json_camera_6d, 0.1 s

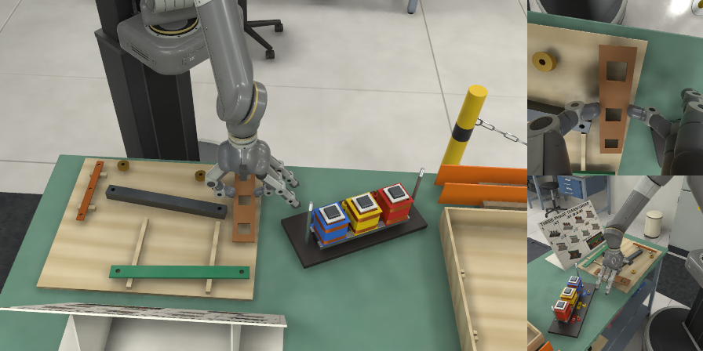R -42 43 1250, 0 66 75, 100 -1 1, 39, tips 0 -34 158, 30 112 167, 0 28 160, -30 112 166. Base. Camera 1795, 1 -66 -75
{"arm": {"position": [-0.042, 0.043, 1.250], "rotation": [-0.014, -0.748, 0.663, 1.000, -0.012, 0.008], "gripper": 0.039, "thumb": [0.000, -0.034, 0.158], "index": [0.030, 0.112, 0.167], "middle": [0.000, 0.028, 0.160], "ring": [-0.030, 0.112, 0.166]}, "base": [0.000, 0.000, 0.000]}

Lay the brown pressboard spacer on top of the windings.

{"arm": {"position": [-0.028, 0.023, 1.221], "rotation": [0.012, -0.747, 0.665, 1.000, 0.007, -0.010], "gripper": 0.024, "thumb": [0.000, -0.028, 0.156], "index": [0.030, 0.109, 0.169], "middle": [0.000, 0.019, 0.157], "ring": [-0.030, 0.108, 0.170]}, "base": [0.000, 0.000, 0.000]}
